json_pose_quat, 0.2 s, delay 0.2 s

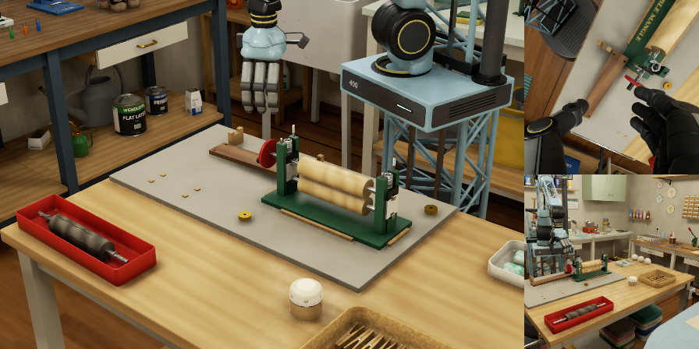R 519 40 226, 0 0 -100, 71 71 0, 74, tips 0 -52 176, 30 46 178, 0 46 178, -30 46 178. Base. Camera 1444 1498 936, -47 -75 -47, -84 54 -2
{"arm": {"position": [0.519, 0.040, 0.226], "rotation": [0.000, -0.382, -0.924, -0.001], "gripper": 0.074, "thumb": [0.000, -0.052, 0.176], "index": [0.030, 0.046, 0.178], "middle": [0.000, 0.046, 0.178], "ring": [-0.030, 0.046, 0.178]}, "base": [0.000, 0.000, 0.000]}

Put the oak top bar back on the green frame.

{"arm": {"position": [0.516, 0.008, 0.187], "rotation": [0.001, -0.515, -0.857, -0.002], "gripper": 0.070, "thumb": [0.000, -0.048, 0.176], "index": [0.030, 0.045, 0.178], "middle": [0.000, 0.045, 0.178], "ring": [-0.030, 0.045, 0.178]}}
